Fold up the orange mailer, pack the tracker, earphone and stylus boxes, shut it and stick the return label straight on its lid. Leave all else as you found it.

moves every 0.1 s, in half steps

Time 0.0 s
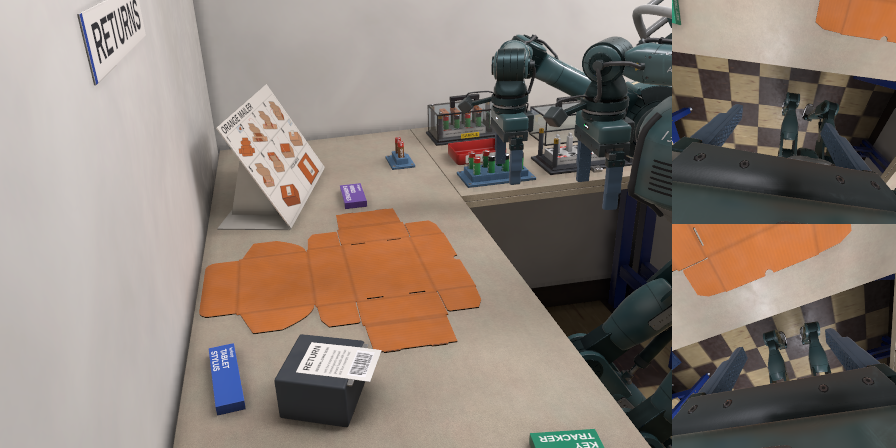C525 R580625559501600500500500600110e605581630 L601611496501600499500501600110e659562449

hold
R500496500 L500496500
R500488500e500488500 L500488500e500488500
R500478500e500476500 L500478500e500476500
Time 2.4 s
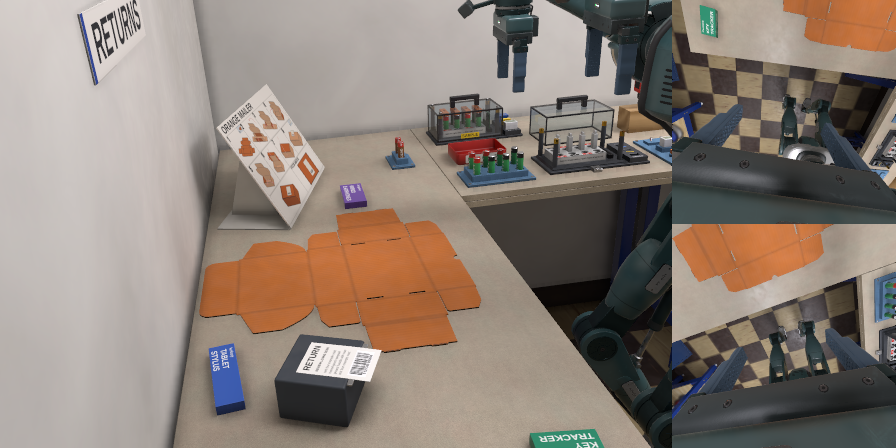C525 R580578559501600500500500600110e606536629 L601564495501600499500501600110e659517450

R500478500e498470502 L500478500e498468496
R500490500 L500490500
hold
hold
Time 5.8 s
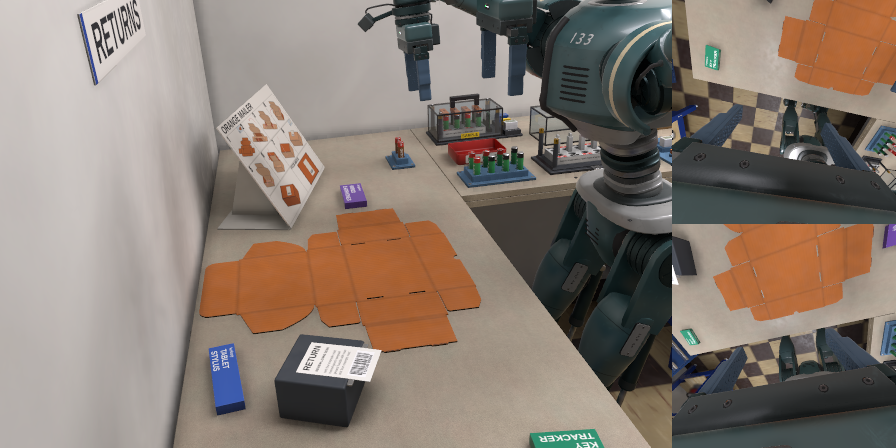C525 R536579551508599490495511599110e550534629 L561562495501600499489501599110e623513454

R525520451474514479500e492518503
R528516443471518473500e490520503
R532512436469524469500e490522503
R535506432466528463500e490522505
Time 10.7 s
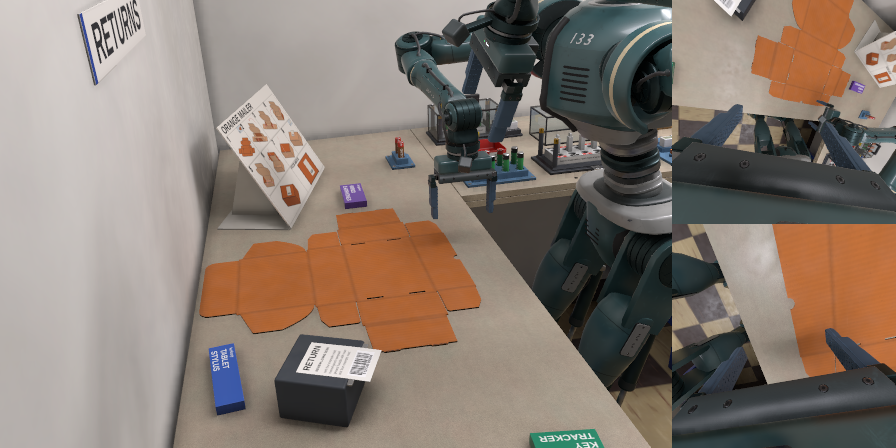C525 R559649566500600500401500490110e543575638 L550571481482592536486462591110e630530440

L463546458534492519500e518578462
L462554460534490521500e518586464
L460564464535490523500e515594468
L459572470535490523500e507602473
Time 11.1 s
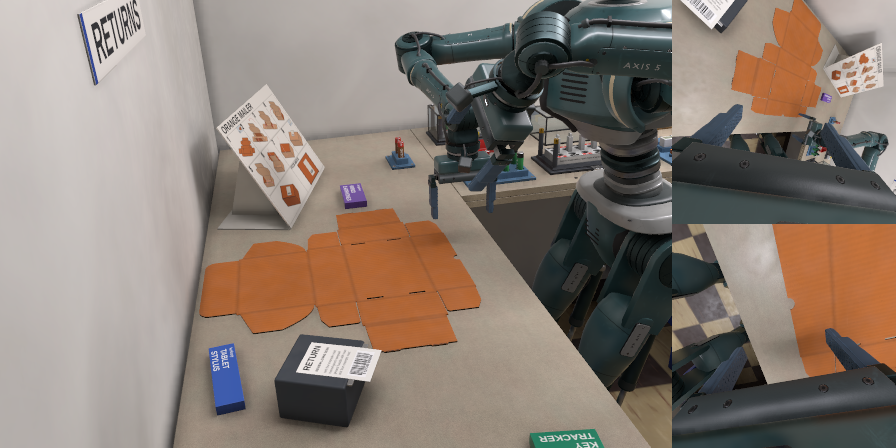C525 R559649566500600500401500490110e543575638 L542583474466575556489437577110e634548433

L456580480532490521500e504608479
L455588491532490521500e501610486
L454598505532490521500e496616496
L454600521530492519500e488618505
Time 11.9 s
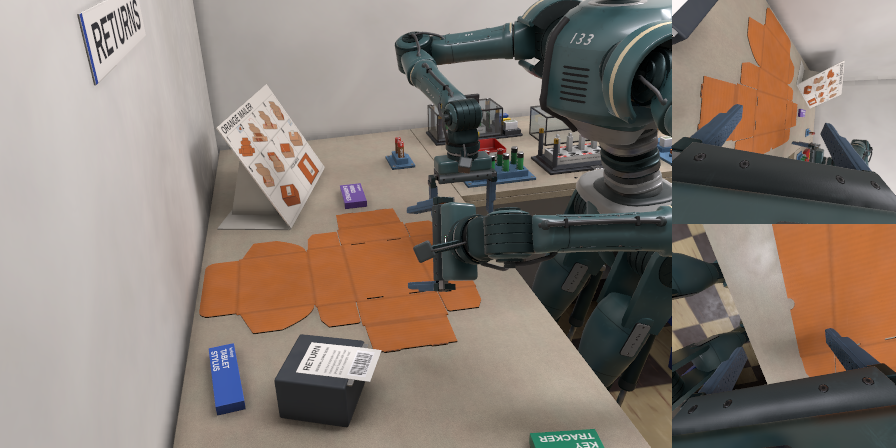C525 R559649566500600500401500490110e543575638 L522624483452543576510416553110e626595434

L453582587488532517500e418566539
L455574605484538520500e408552544
L458564619480542520500e402536548
L462552623476544521500e401520553
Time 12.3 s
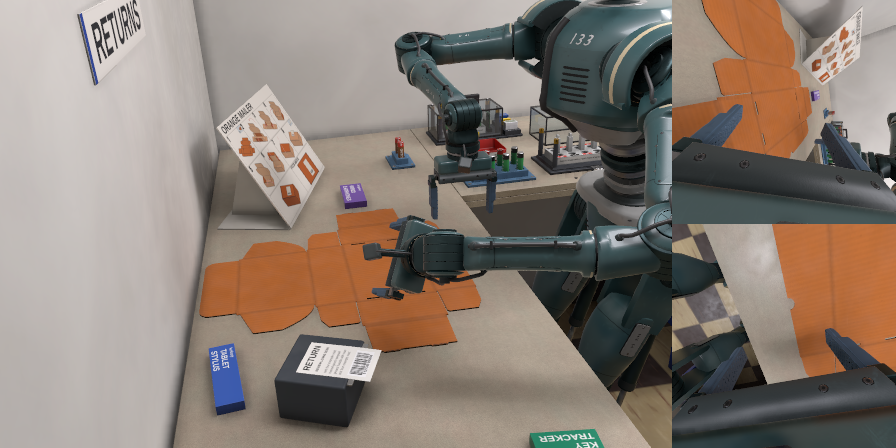C525 R559649566500600500401500490110e543575638 L512639506469547583538426556110e606607444

L466544622474546523500e399508557
L472536616472546523500e404496558
L475528607468548525500e408482560
L478520595466546526500e414472559
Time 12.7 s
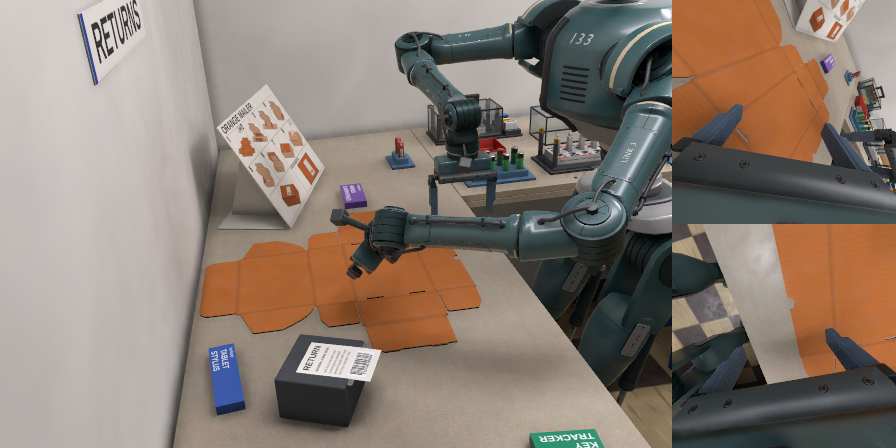C525 R559649566500600500401500490110e543575638 L507646531488560579569448550110e585607457

L481516584467546528500e420466559
L481512568466544526500e431460555
L480508554466540526500e437456555
L480504542466536524500e447456552
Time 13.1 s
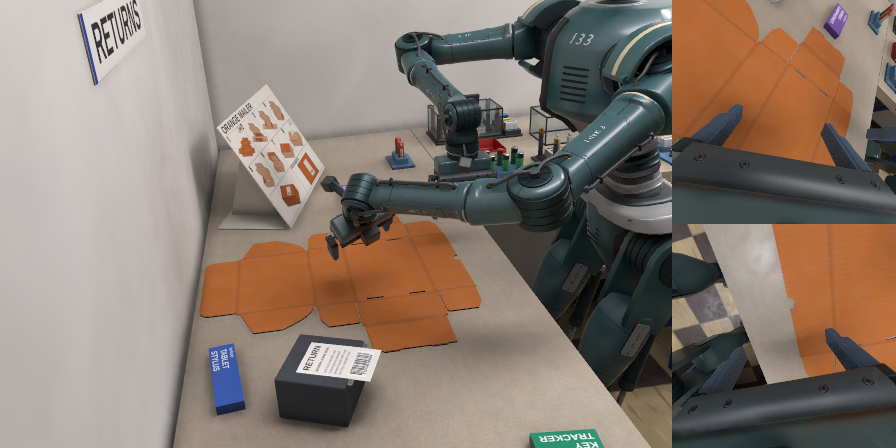C525 R559649566500600500401500490110e543575638 L502648544498577564590474534110e570599469

L481500532468532521500e457458547
L480496522472528521500e462460542
L482496516476526519500e470464537
L483494510477520514500e477470533
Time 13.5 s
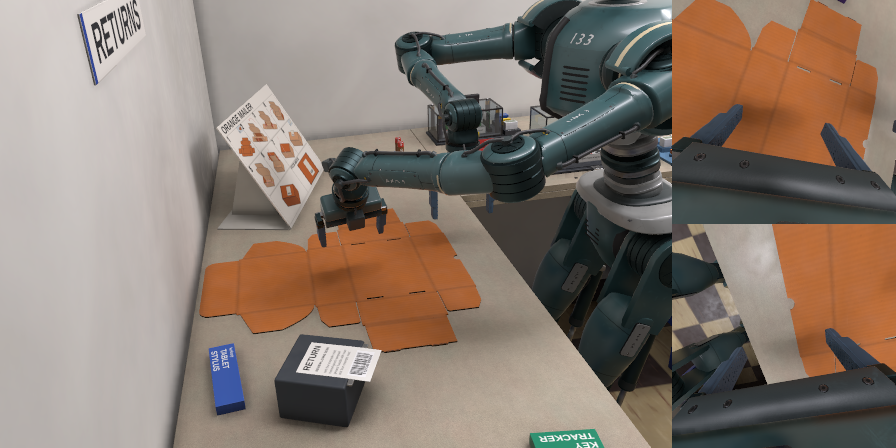C525 R559649566500600500401500490110e543575638 L499648549498588548598493517110e562590479

L485494508481516512500e485476526
L488494503487512509500e490482517
L494496501492506505500e491486511
L496498500
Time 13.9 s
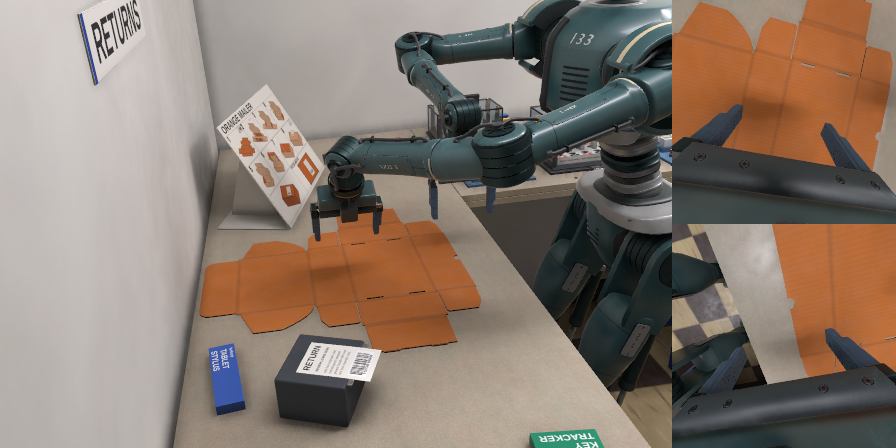C525 R559649566500600500401500490110e543575638 L496647549496591540599500511110e559586483

hold
L500500502500500500500
hold
R500500500500500500460 L502500500500500500495
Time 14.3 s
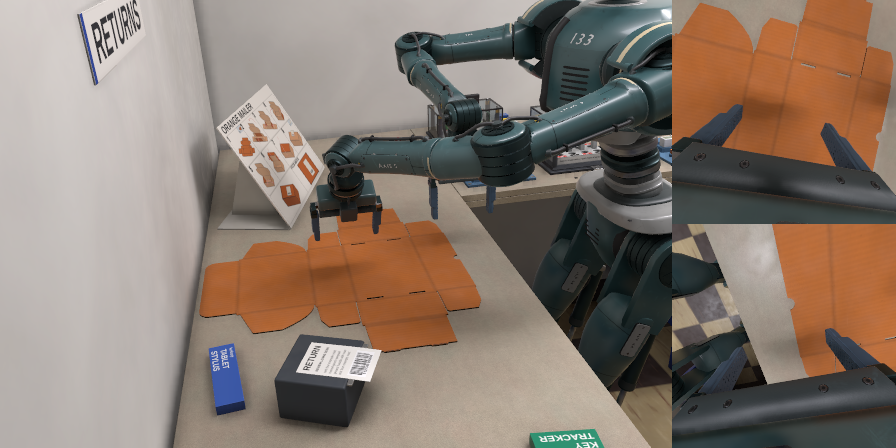C525 R559649566500600500401500490110e543575638 L496647550496591540599500511110e559586483

R500510500500500500460 L500522498
R502526500500500500460 L499556494500502500500
R502538500500500500460 L501582494
R502540500500500502460 L499586492
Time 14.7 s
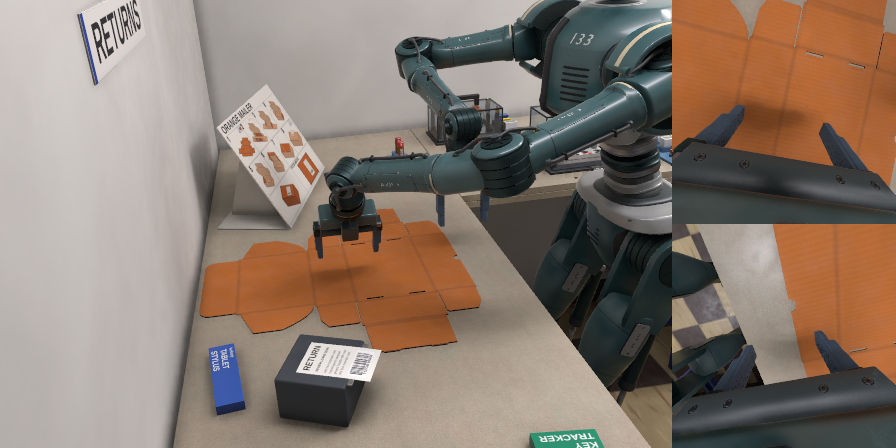C525 R559655566500600500401500490078e543578637 L496659549496591540600500510105e560591485

R502536502500500502460 L499580494
R500526502500500500460 L500568498
R500518500500500500460 L500546500
R500516500500500500460 L502530500
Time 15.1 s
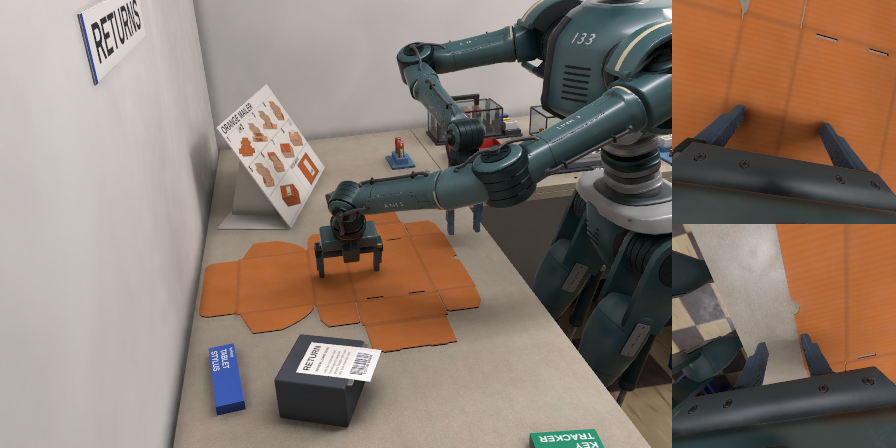C525 R560660566499600500401499490042e544582636 L496668548497591541600499510105e561597490

R496518500500500500460
R494518501500500498463
R496516498
R496516498
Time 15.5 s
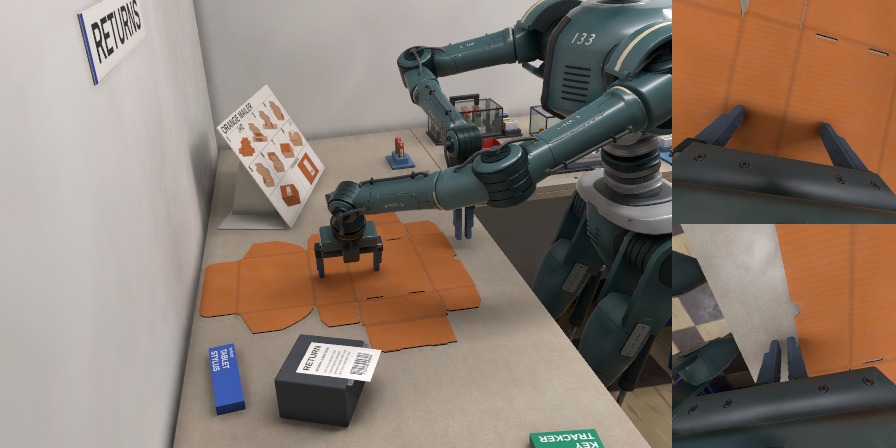C525 R560664566500600500401500490006e544584636 L496668548497591541600499510105e561598490

R496518500
R496518500
R496526500
R498536500500500500500
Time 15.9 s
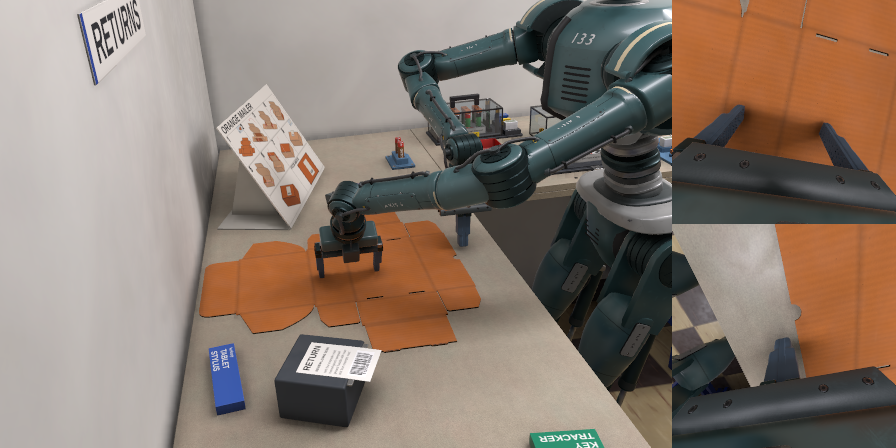C525 R560669566500600500401500490000e544586636 L496668548497591541600499510105e561598490

R498532500
hold
hold
R486508497
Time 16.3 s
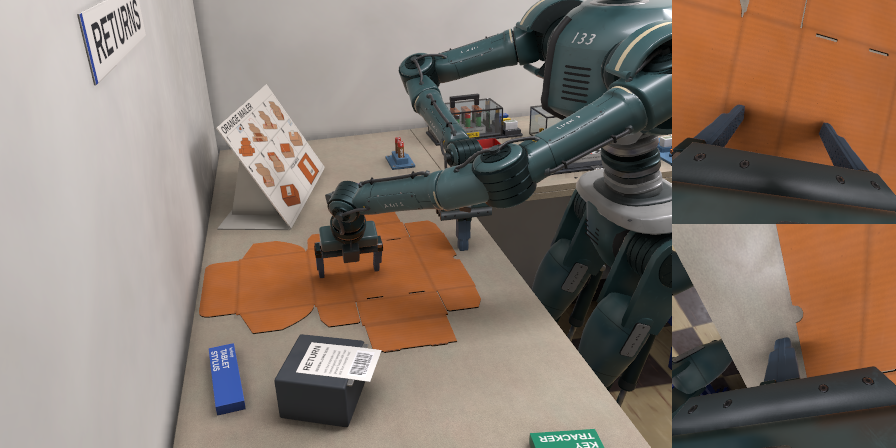C525 R560670566500600500401500490000e545588635 L496668548497591541600499510105e561598490

R476506497
R465506496
R465504496
R474504499
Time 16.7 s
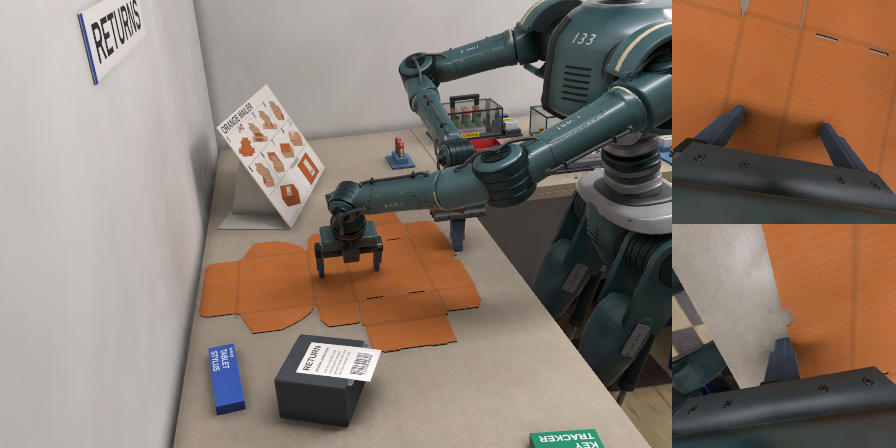C525 R557670566501600500401501489000e545588635 L496668548497591541600499510105e561598490

R482502500
R484498500499500508500e498490496
R484492500498500516500e496484498
R484486498497502526500
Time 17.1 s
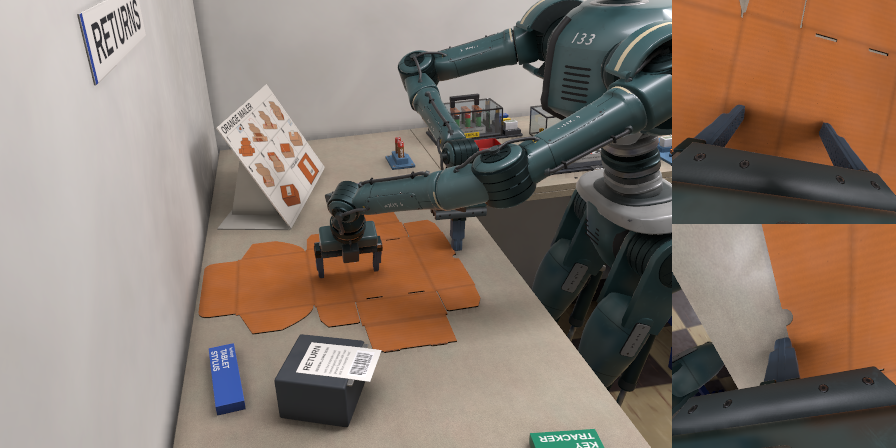C525 R556670566495600499401495489000e544586635 L496668548497591541600499510105e561598490

R482480498496502537500
R479476496494500541500
R476474497494500541500
R469474495492502537500
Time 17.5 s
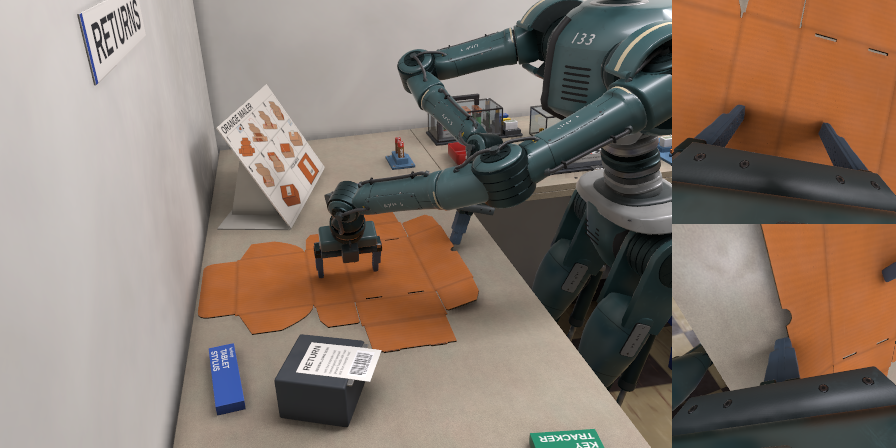C525 R555665566468595496406468490000e544585633 L496668548496591541599499510105e560598490

R463474494485502534500
R457474492480502522500
R453476493479500508500
R449478493479500496500
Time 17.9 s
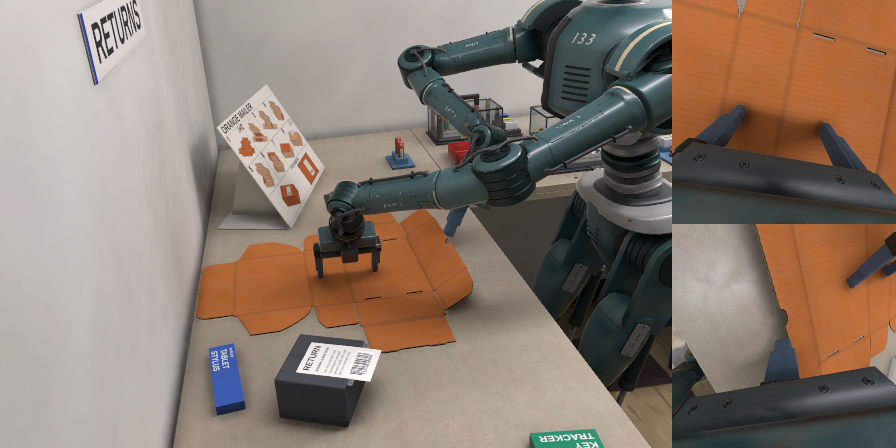C525 R551660565460591485409459494000e544584637 L495668548496591541599499510104e560598490

R447484493481500490500
R445488494481500488500e511476547
R445492494483500488500e510478539
R443498494483500488500e512486535
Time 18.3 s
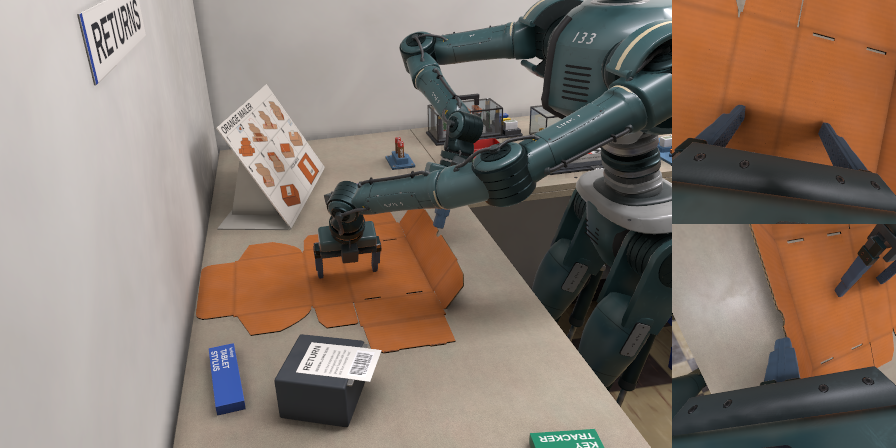C525 R545655565471592472405469497000e546578648 L495668548496591541599500510104e560598491

R443506494484498486500
R445514496486498483500
R453506495486496483500
R449504497492494481500
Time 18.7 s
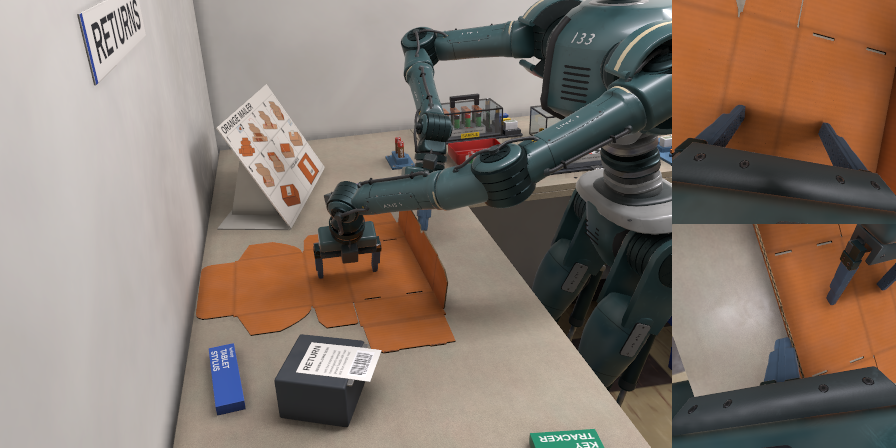C525 R536656563484591462402481497000e548576653 L495668548496591541599499510104e560597490

R437512496500494478500
R435526497503492476500
R441538498504492477500
R456550499502494484500
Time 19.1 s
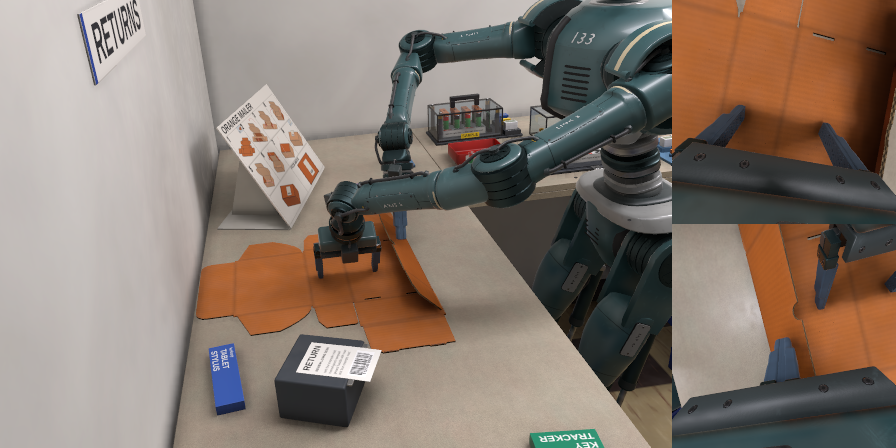C525 R525661562502593462400498490000e546577648 L495668548496591541599499510104e560597490

R468556501501498492500
R478548502
R486538503
R505510506
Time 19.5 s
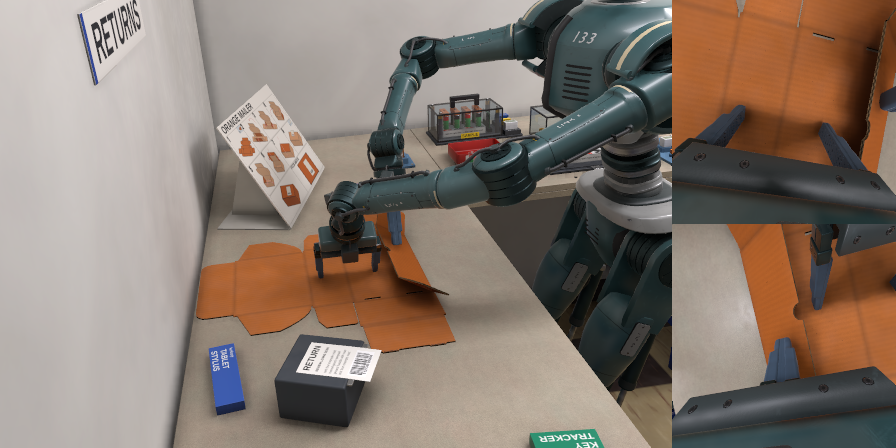C525 R523663562504592462401500490000e546580646 L495668548496591541599499510104e560597491

R525482509e502472516
R548464517506502503500
R561460524513502505500
R564474534517502508500
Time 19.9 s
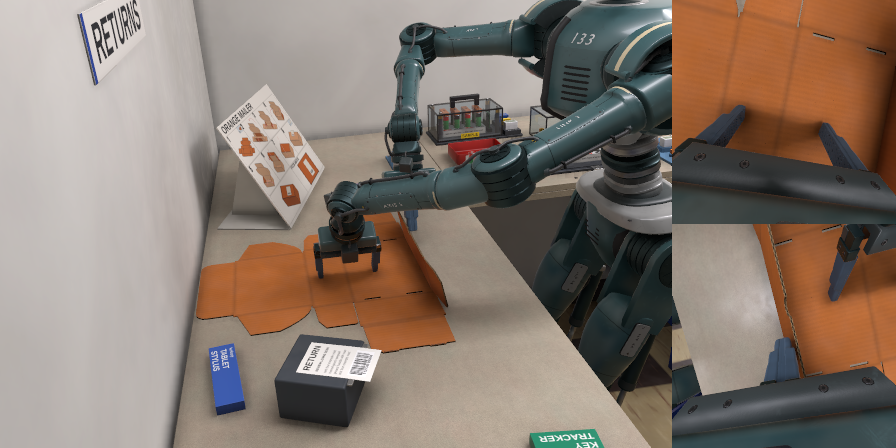C525 R534656566500595467400497491000e547573650 L495668548496591541599499510104e560598490

R566488539519502512500
R567500547524502514500
R562508556526504515500
R547514565526504517500e500486500
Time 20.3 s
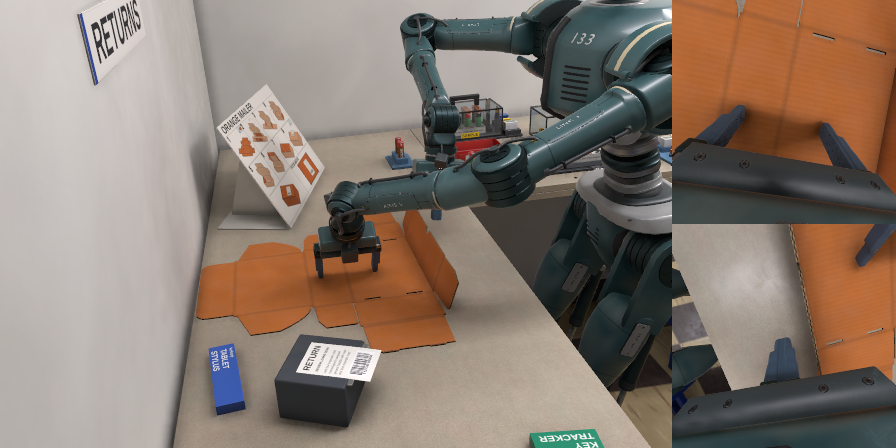C525 R548656577488598484401487491000e548568652 L495668548496591541599499510104e560597490

R530520573526502519500
R504528574520502520500
R483536572512502519500e522530540
R465538566506500515500e532542561
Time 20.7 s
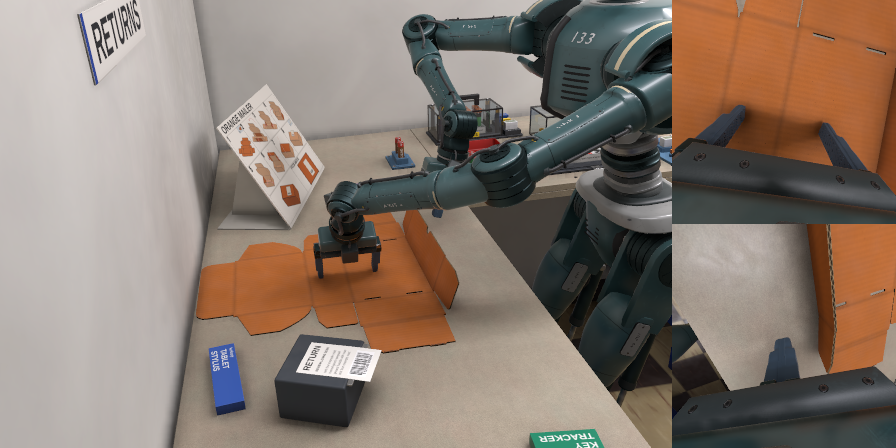C525 R548662592474596496404474490000e550569657 L495668548496591541599499510104e560597490

R458536559501500514500e541548566
R468522538e531532543
R487510513e512512515
hold
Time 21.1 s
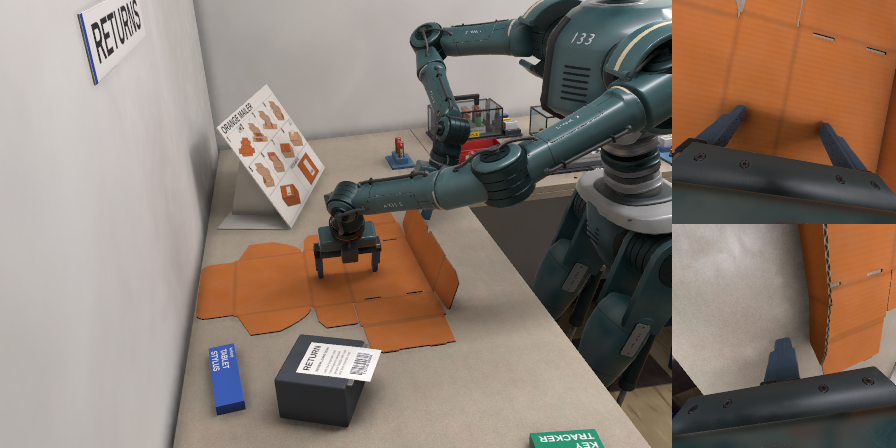C525 R543665599469595497405469490000e556576666 L495668548496591541599499510104e560597490

hold
R498500500500500500500
hold
R496502500
R488502499500498500500
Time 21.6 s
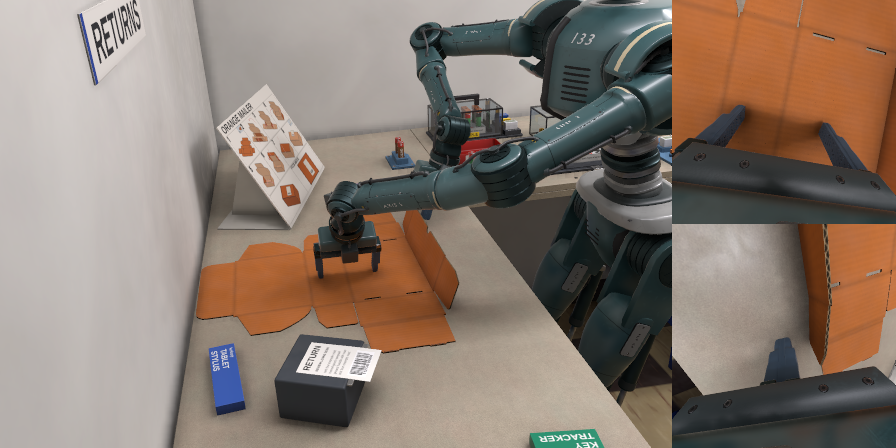C525 R543665599469595497406469490000e556576666 L495668548496591541599499510104e560597490

R476502499500496500500
R454502501
R438500502
R438500500
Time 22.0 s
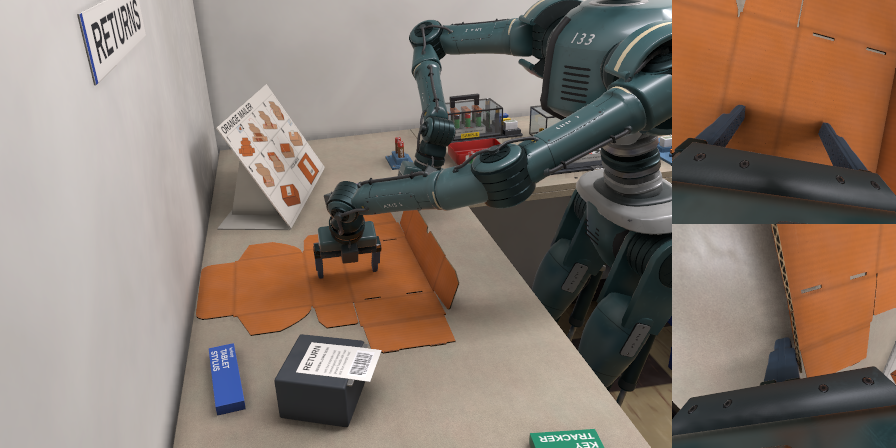C525 R533665599469595496406469489000e555574666 L495668548496591541599499510104e560597490

R445500498
R449502489500500498500
R449502477501500494500e478492466
R454502465503500486500e471488451
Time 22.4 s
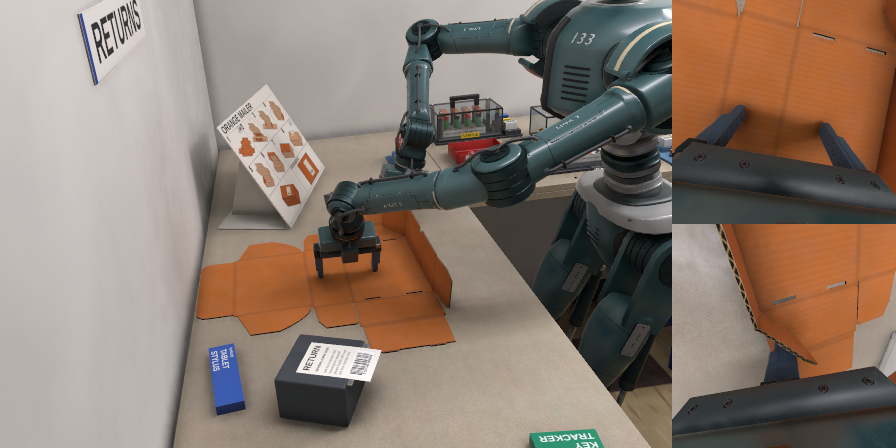C525 R523665596472596497405472488000e552573661 L495668548496591541599499510104e560597490

R461502456504500477500
R473500449503500470500
R484500447503500468500
R495502454503500472500
